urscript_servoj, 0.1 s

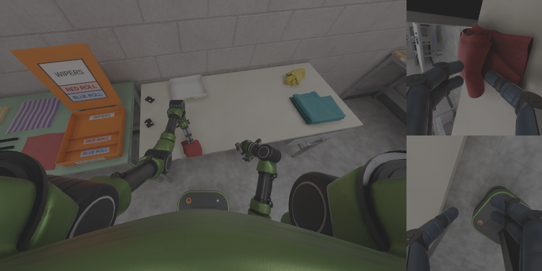R joints 15 -24 129 36 -75 123, 382 -231 881, 14 2 -99, -75 -65 -12, 43, tips 0 -30 145, 12 29 147, -12 29 147. L joints -8 25 65 8 -103 -146, 481 88 850, -75 -35 -57, 51 24 -82, 28, tips 0 23 146, 12 -22 147, -12 -22 146. Torso joints 658. Base. Head 0 62. Camera 98 0 1645, 47 0 -88, 0 -100 0
servoj([0.2691, -0.4128, 2.2497, 0.6332, -1.3090, 2.1414]) # right
rq_move(169) # right
set_thumb([0.000, -0.030, 0.145]) # right
set_index([0.012, 0.029, 0.147]) # right
set_middle([-0.012, 0.029, 0.147]) # right
servoj([-0.1356, 0.4339, 1.1322, 0.1475, -1.7895, -2.5522]) # left
rq_move(198) # left
set_thumb([0.000, 0.023, 0.146]) # left
set_index([0.012, -0.022, 0.147]) # left
set_middle([-0.012, -0.022, 0.146]) # left
set_torso([0.658])
set_base([0.000, 0.000, 0.0000])
set_head([-0.0001, 1.0816])

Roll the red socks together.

servoj([0.2700, -0.4141, 2.2510, 0.6337, -1.3092, 2.1406]) # right
rq_move(170) # right
set_thumb([0.000, -0.031, 0.145]) # right
set_middle([-0.012, 0.029, 0.146]) # right
servoj([-0.1561, 0.3895, 1.2979, 0.0780, -1.7987, -2.5519]) # left
set_thumb([0.000, 0.024, 0.145]) # left
set_index([0.012, -0.023, 0.147]) # left
set_middle([-0.012, -0.022, 0.147]) # left
